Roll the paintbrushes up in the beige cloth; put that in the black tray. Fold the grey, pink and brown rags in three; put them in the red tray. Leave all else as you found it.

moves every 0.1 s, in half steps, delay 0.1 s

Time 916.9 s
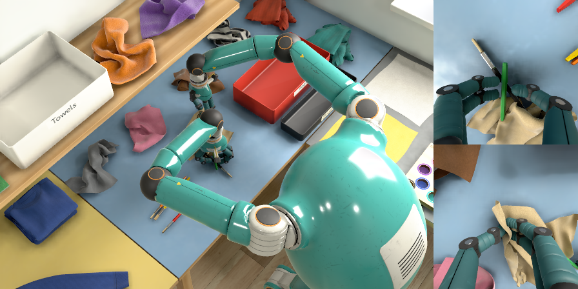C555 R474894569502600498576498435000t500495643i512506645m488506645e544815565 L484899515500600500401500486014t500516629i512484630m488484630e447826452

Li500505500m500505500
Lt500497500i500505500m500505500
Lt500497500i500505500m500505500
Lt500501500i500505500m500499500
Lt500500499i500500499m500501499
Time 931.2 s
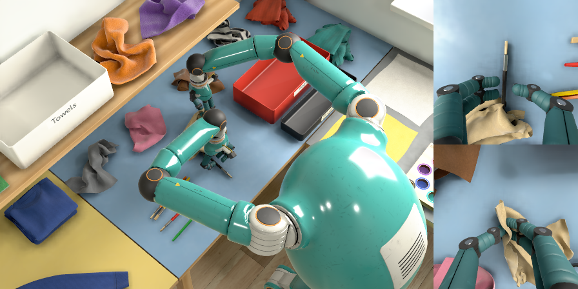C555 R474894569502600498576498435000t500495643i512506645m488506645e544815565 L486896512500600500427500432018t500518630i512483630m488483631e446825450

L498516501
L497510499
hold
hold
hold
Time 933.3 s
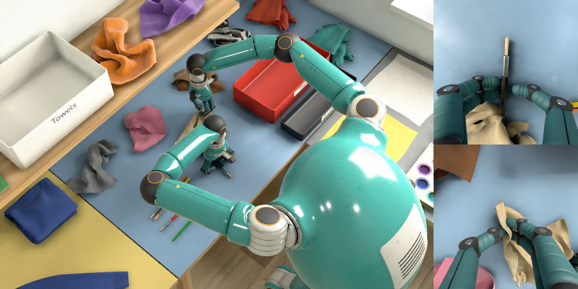C555 R474894569502600498576498435000t500495643i512506645m488506645e544815565 L486902512500600500428500431018t500518629i512483630m488483631e447829450

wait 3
Lt500499500m500501500
Lt500495500i500505500m500505500
L500502500
Lt500496500i500505500m500505500
L500504500t500497500i500505500m500505500
Lt500497500i500505500m500505500
Lt500502500i500505500m500501500
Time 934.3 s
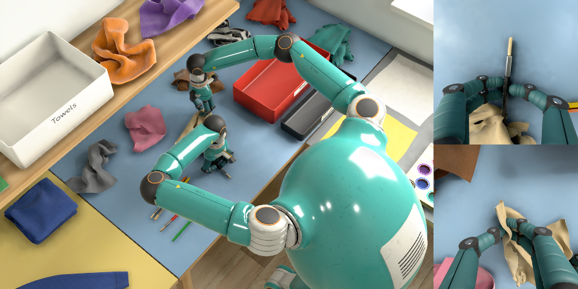C555 R474894569502600498576498435000t500495643i512506645m488506645e544814565 L486902512500600500428501431006t500513630i512490631m488489631e447829450

Lt500500499i500500499m500501499
L499502498t500498498i500501498m500502498
Li500500499
Lt500497499i500502499
L500502500
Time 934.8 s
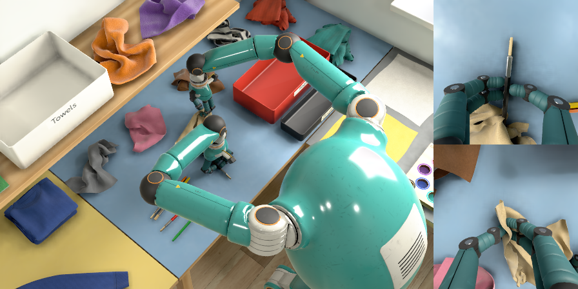C555 R474894569502600498576498435000t500495643i512506645m488506645e544815565 L486902512500600500428501431006t500513628i512490630m488490630e447829450

hold
hold
L500504500
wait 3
L500500500
Le503466510
Le508434519
Le514422522
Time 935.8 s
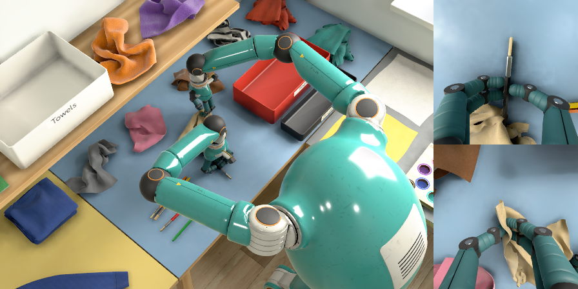C555 R474894569502600498576497435000t500495643i512506645m488506645e544815565 L486902512500600500428500431005t500513628i512490630m488490630e447822452

L501500502e520426523
Le521432522
L500502500500502500500e525434525
Le532436526
Le534440525
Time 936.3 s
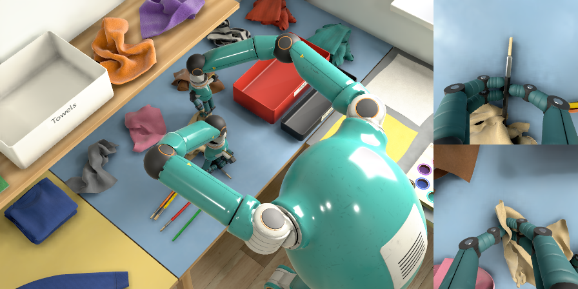C555 R474894569502600498576497435000t500495643i512506645m488506645e544815565 L486902512500600500427500431005t500513628i512491630m488490630e454803458

Le540442528
L502500499e546444530
Le549450530
Le549454528
Le552460529
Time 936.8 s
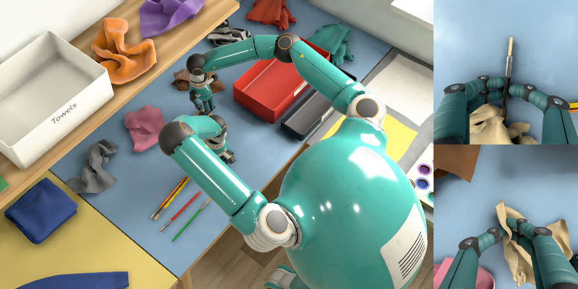C555 R474894569502600498576498435000t500495643i512506645m488506645e544814565 L486902512500600500427500431005t500513629i512490630m488490630e466788466

L500502500e551466527
Le550470525
Le550476525
Le546480522
Le546484521
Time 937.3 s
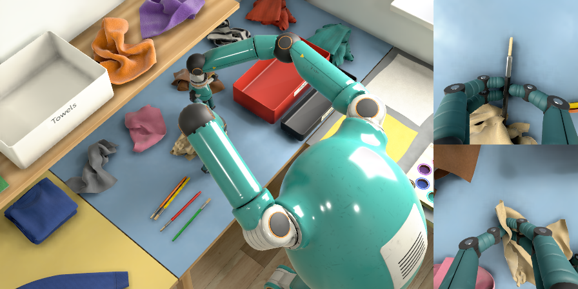C555 R474894569502600498576498435000t500495643i512506645m488506645e544815565 L485902512500600501428501431005t500513628i512490630m488490630e479781472

L502500499
L504498495e516492505
L509494491
L513492486
L516492484
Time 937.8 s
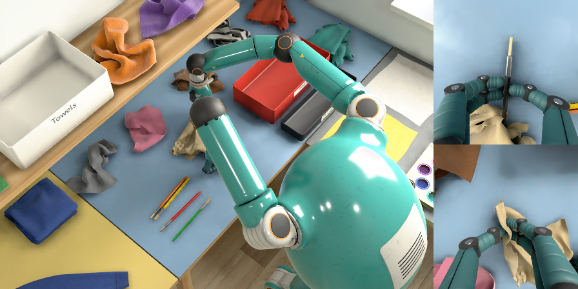C555 R474894569502600498576498435000t500495643i512506645m488506645e544814565 L487901511500600500428500431006t500513629i512490630m488490630e485777473

L517496481
L519498481
L519498481
L517498481
L516500480
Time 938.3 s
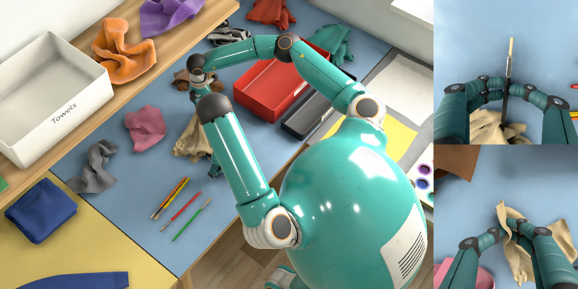C555 R474894569502600498576498435000t500495643i512506645m488506645e544815565 L492900506500600501428500431006t500513629i512490630m488490630e489774473

L518500479
L519500481
L519500481
L519498481
L519498481
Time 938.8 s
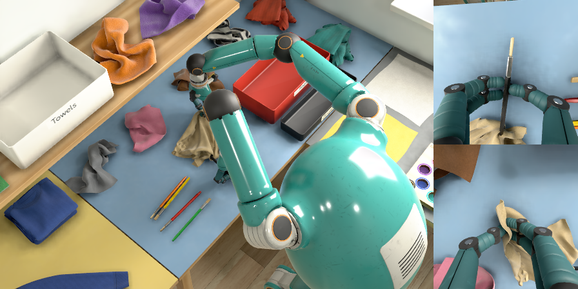C555 R474894569502600498576497435000t500495643i512506645m488506645e544815565 L497900500500600500428500431006t500513629i512490630m488489630e494771474

L519498481
L519500481
L519500481
L515500482
L511498487
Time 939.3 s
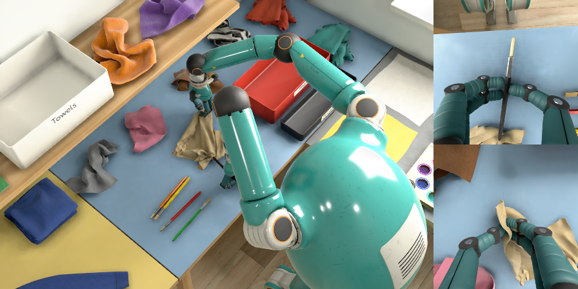C555 R474894569502600498576497435000t500495643i512506645m488506645e544814565 L502900495500600501428500431006t500513629i512491630m488489630e500769474

L507500492
L504500498
hold
hold
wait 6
L503498494500504500500
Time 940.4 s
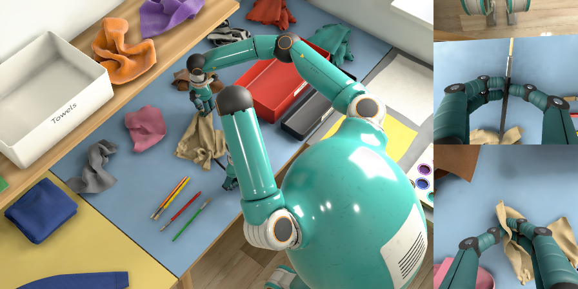C555 R474894569502600498576498435000t500495643i512506645m488506645e544814565 L503900494500600500428500431006t500513629i512491630m488489630e501769474

L504496486498510501500
L502494478498516501500e492492490
L498492476499520498500e482490485
L489490476499522498500e473490480
L482488480500522500500e462490475
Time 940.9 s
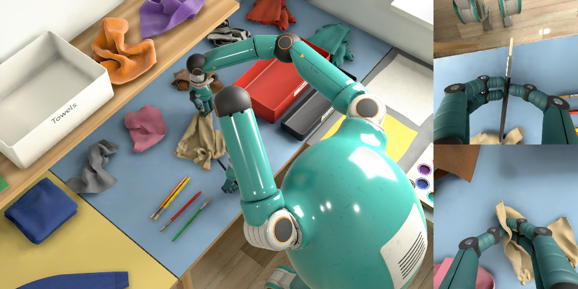C555 R474894569502600498576498435000t500495643i512506645m488506645e544815565 L502898489500600500418500443006t500513629i512491630m488489630e498767471

L478486480500522500500e452492471
L474486482500522500500e450492468
L473488485500522500500e451496465
L472488486499520503500e451498465
L470488487499518503500e450500463
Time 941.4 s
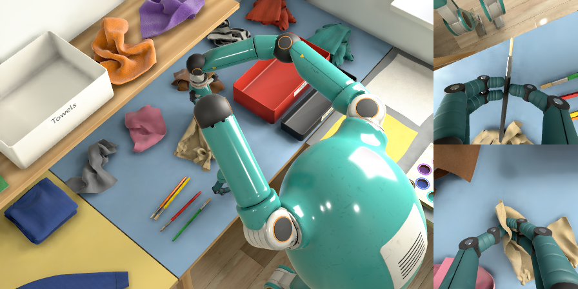C555 R474894569502600498576497435000t500495643i512506645m488506645e544815565 L495894484500600500408500461006t500513629i512491630m488489630e485765462

L470490487500518500500e452502462
L470492487500518500500e447508458
L470492487500518500500e445510453
L470492487500518500500e445514450
L471492489498516501500e448516451
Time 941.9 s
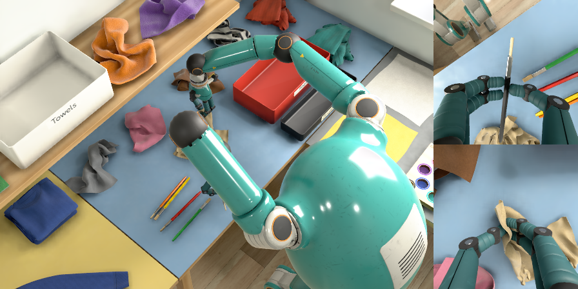C555 R474894569502600498576498435000t500495643i512506645m488506645e544815565 L487892481501600500403500477006t500513629i512491630m488489630e470767450

L475492491498514501500e459514459
L481494494500510500500e472510470
L492498498e488504486
Le495502496
L500500500
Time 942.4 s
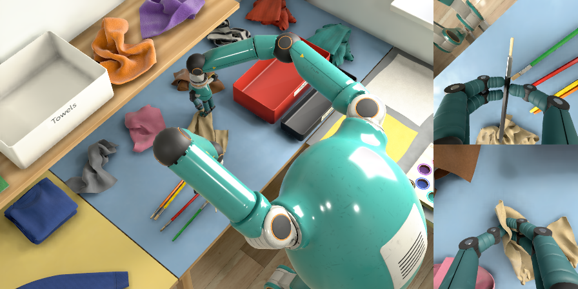C555 R474894569502600498576498435000t500495643i512506645m488506645e544815565 L484891479500600499401500484006t500513629i512491630m488489630e464770443

hold
hold
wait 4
L486500499500506500500e481512483
L470500498500514500500e463524461
L452500496501522502500e448538442
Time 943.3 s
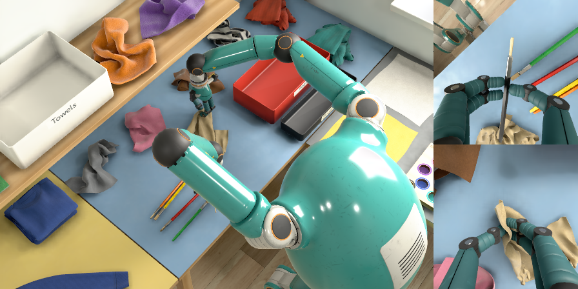C555 R474894569502600498576498435000t500495643i512506645m488506645e544815565 L482891479500600499401500487006t500513629i512491630m488489630e460772439

L440500494501526502500e445546432
L434498495500528500500e450550429
L432500496500530500500e458552436
L432500496501530502500e465550440
L434500495501528502500e472546445
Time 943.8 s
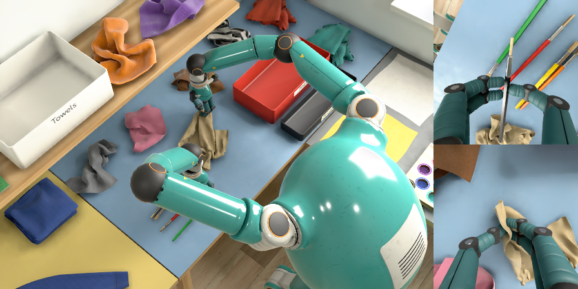C555 R474894569502600498576498435000t500495643i512506645m488506645e544814565 L465891478500600500401500513006t500513629i512491630m488489630e447785422

L434502495501528502500e480544459
L434502500501530502500
L436504508500532500500
L437508514498532501500
L437510518499530503500
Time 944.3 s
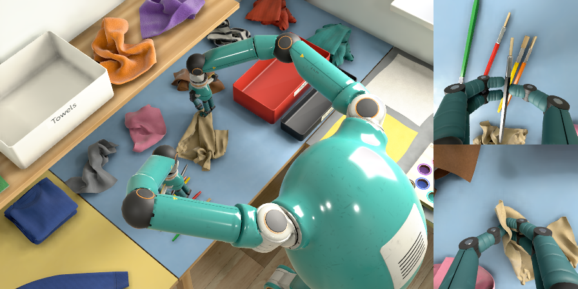C555 R474894569502600498576498435000t500495643i512506645m488506645e544814565 L447892478500600500408500540006t500513629i512491630m488489630e443793415

L438512520501530502500
L446518518500528500500
L456524515500522500500
L471526509501516502500
L482524505501508502500
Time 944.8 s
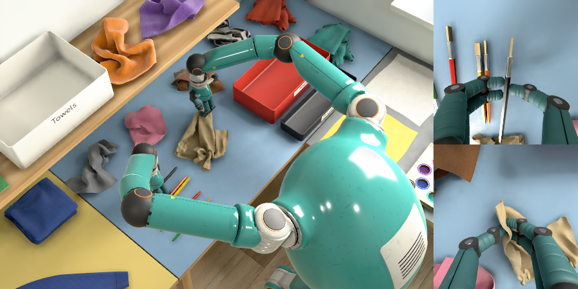C555 R474894569502600498576498435000t500495643i512506645m488506645e544814565 L433897483500600500421500561006t500513629i512491630m488489630e442800420

hold
L499504503500502500500
hold
L500500500
hold
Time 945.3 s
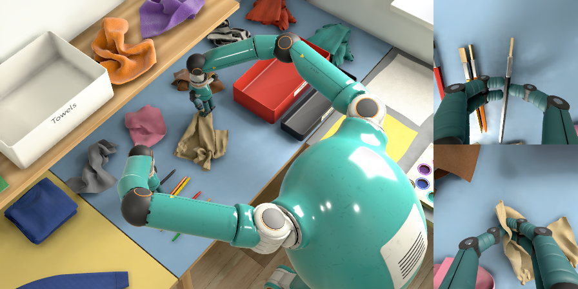C555 R474894569502600498576498435000t500495643i512506645m488506645e544814565 L431899483500600500423500563006t500513629i512491630m488489630e441801421

L500502500
L500504500
L500506500
L500508500
L500508500500498500500
L500508500
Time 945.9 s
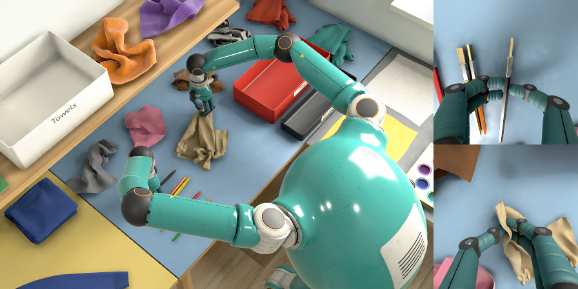C555 R474894569502600498576498435000t500495643i512506645m488506645e544814565 L431901483500600500422500563006t500513629i512491630m488489630e441802421

L499510498
L499510498
L500506500
L501504502
hold
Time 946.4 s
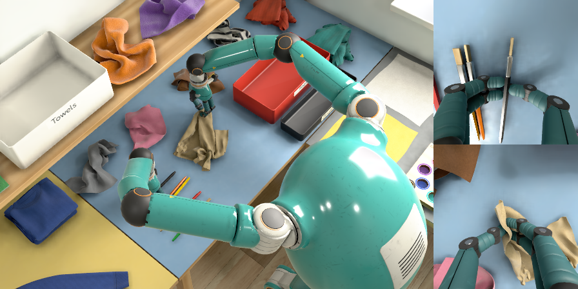C555 R474894569502600498576498435000t500495643i512506645m488506645e544814565 L431902483500600500422500563006t500513629i512491630m488490630e441803422

L500500500
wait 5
Lt500499500m500502500
Li500501500m500501500
Lt500501500i500499500m500499500
Lt500503500i500497500m500497500
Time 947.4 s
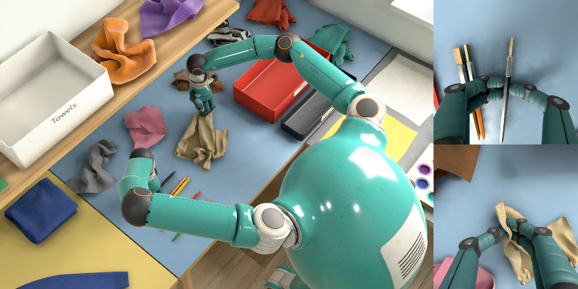C555 R474894569502600498576498435000t500495643i512506645m488506645e544814565 L431902483500600500422500563006t500514629i512490630m488489630e441803421

Lt500504500i500496500m500496500
L500500500t500504500i500496500m500495500
Lt500502500i500497500
hold
Lm500499500
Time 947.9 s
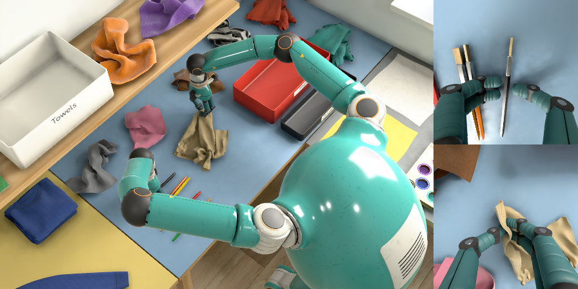C555 R474894569502600498576498435000t500495643i512506645m488506645e544814565 L431902483500600500422500563016t500518629i512486630m488484630e441803421

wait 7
L500484500
L502468504t500503500i500495500m500497500
L509458513m500496500
L517456527t500503500i500495500
L526460543t500507501i500492501m500493501
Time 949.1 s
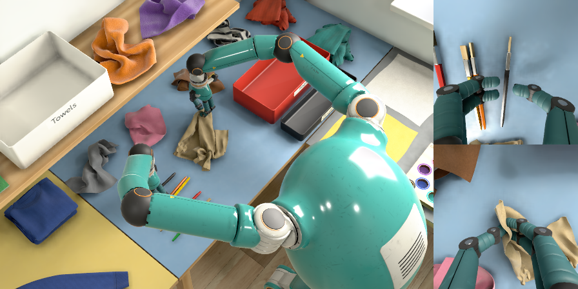C555 R474894569502600498576498435000t500495643i512506645m488506645e544814565 L433895485500600500422500563021t500520629i512482630m488481630e442799421

L532468555t500503501i500496501m500496501
L535472560t500510501i500490501m500489501
L535474560t500502500i500498500m500497500
L535474560t500509501i500491502m500491502e517486552
L535476560t500502500i500499499m500499499
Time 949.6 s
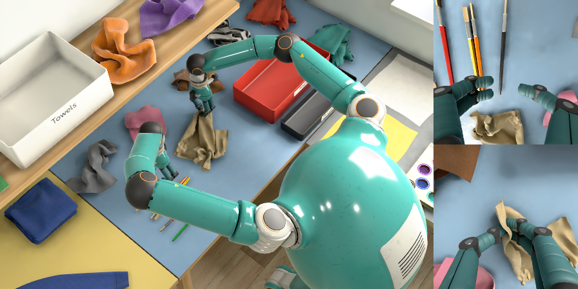C555 R474894569502600498576498435000t500495643i512506645m488506645e544815565 L442886502500600500422500563039t500529630i512473631m488472631e445796434

L536480562t500506503i500491506m500491506
L535484563t500504502i500495503m500495503
L535490563t500507508i500487513m500487513
L534494561t500507508i500496504m500496504
L531496552t500512511i500494507m500495507
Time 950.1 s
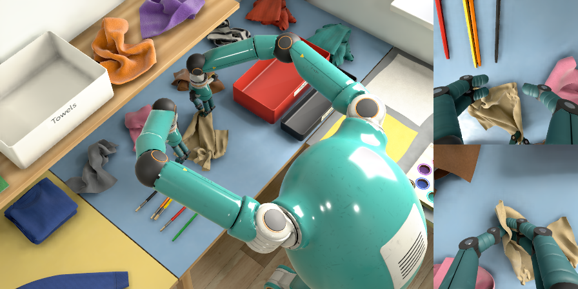C555 R474894569502600498576498435000t500495643i512506645m488506645e544815565 L451883517500600500422500563060t500537636i512460641m488460641e451796450

L520496537t500514508i500485505m500486505
L511498519t500520504i500478505m500478505
Lt500526501i500474502m500473502
Lt500521500i500480500m500480500
Lm500488500
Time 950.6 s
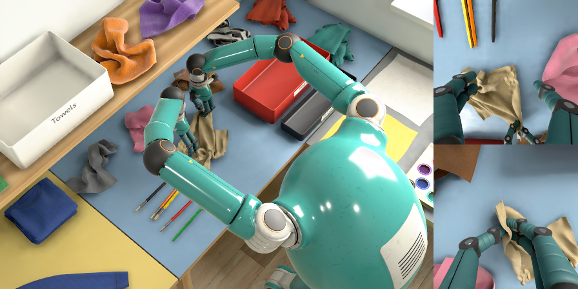C555 R474894569502600498576498435000t500495643i512506645m488506645e544815565 L455882524500600500422500563115t500567646i512434647m488434647e453797454

Lt500505500i500495500m500495500
Lt500502500m500499500
hold
hold
hold
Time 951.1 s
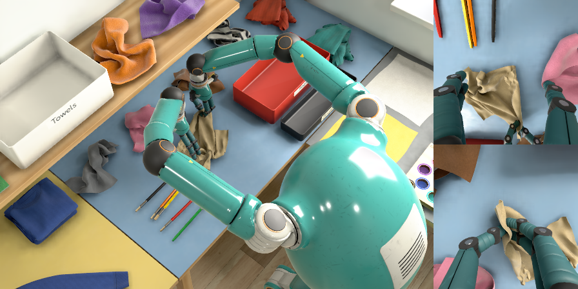C555 R474894569502600498576498435000t500495643i512506645m488506645e544815565 L455882524500600500422500563126t500575646i512426647m488426647e453797454

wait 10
Lt500497500i500503500m500502500
L499502503t500489500i500511500m500511500
L499504503500498500500t500488500i500511500m500512500
L499506503t500490499i500510499m500511499
L499506503500496500500t500493499i500510499m500510499
L500504504t500494500i500511500m500511500
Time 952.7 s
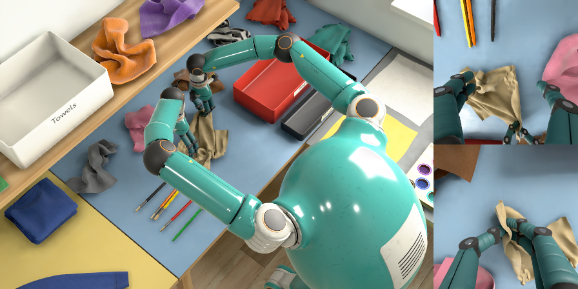C555 R474894569502600498576498435000t500495643i512506645m488506645e544815565 L454883525500600500421500561102t500561645i512441647m488442647e453798455

L500504504499496498500t500494500i500512500m500512500
L499504503t500494500i500512500m500513500
L499506503500498500500t500493500i500512500m500512500
L497506504500496500500t500492500i500512500m500512500
L497506504t500491500i500512500m500512500
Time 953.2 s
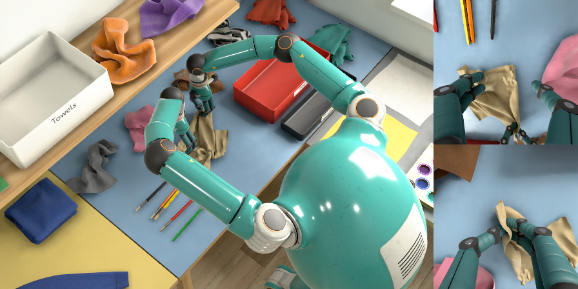C555 R474894569502600498576498435000t500495643i512506645m488506645e544815565 L454884526500600500419501559074t500551646i512459647m488460647e453799456

L500504504500498500500t500491500i500512500m500512500
L500504504500498500500t500491500i500512500m500512500
L500504504500496500500t500491500i500511500m500506500
L499504503t500488500i500505500m500505500
L499504503500498500500t500488500i500504500m500504500
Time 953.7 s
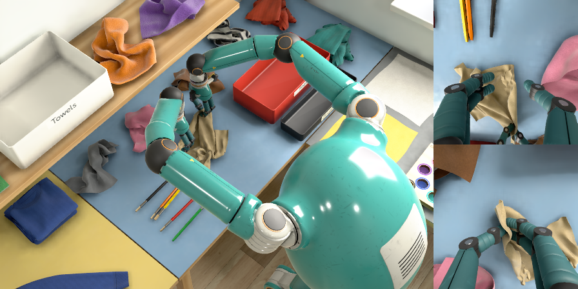C555 R474894569502600498576498435000t500495643i512506645m488506645e544815565 L454886527501600499418501557045t500537646i512475647m488474647e454800457

L497506504500496500500t500488500
L498506505t500498499i500504499m500503499
L500506504500498500500t500497499i500505499m500505499
L499504503500498500500t500499500i500501500m500501500
L499504503500496500500t500495500i500501500m500502500
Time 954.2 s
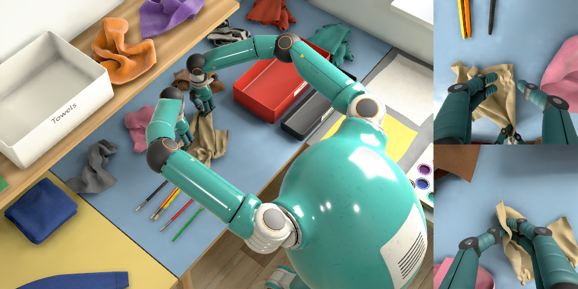C555 R474894569502600498576498435000t500495643i512506645m488506645e544815565 L454887528501600499416501555030t500527645i512479646m488479646e454801458

L499506503499496498500t500494499i500502500m500502500
L500506504t500500501i500499500m500499500
L500504504500498500500t500500501i500498501m500497501
L499502503
L499502503500498500500i500498500
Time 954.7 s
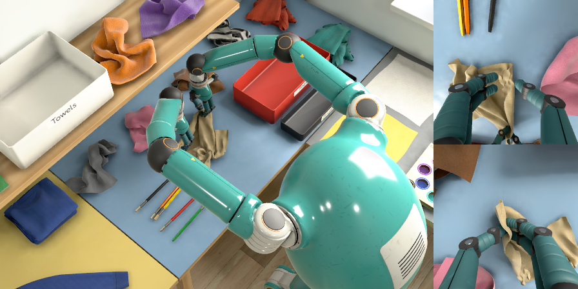C555 R474894569502600498576498435000t500495643i512506645m488506645e544815565 L454888529501600499415502552029t500524646i512478647m488477647e455803459

hold
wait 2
L497502499
L497506499
L500510500
L500512500
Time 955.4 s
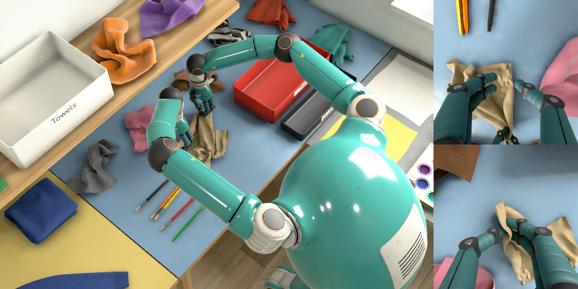C555 R474894569502600498576498435000t500495643i512506645m488506645e544815565 L453889529501600499415502552030t500524646i512477646m488477647e455804460

L500512500
L500512500500498500500
L500514500
L500514500
L500512500
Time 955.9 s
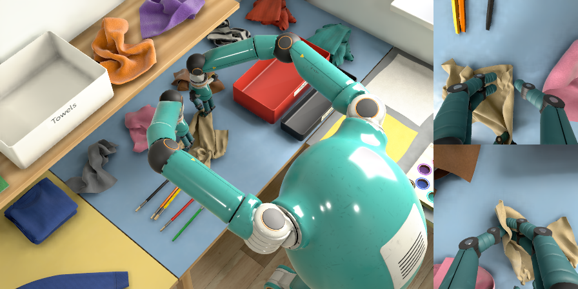C555 R474894569502600498576498435000t500495643i512506645m488506645e544815565 L453893529501600499414502551030t500524646i512477646m488477647e455806460

L498512501
L500510500
L500508500
hold
hold
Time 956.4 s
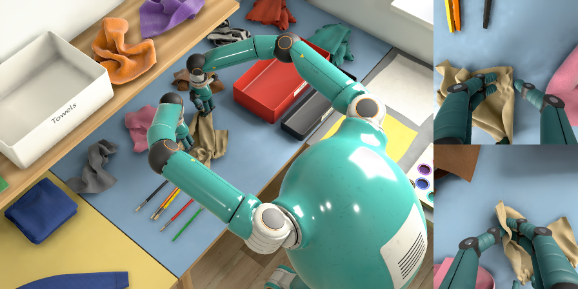C555 R474894569502600498576498435000t500495643i512506645m488506645e544815565 L453895529501600499414502551030t500524646i512477646m488477647e454807461

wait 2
L500502500
L500504500
L502506499e503496501
L502506499503500501500
L501506502
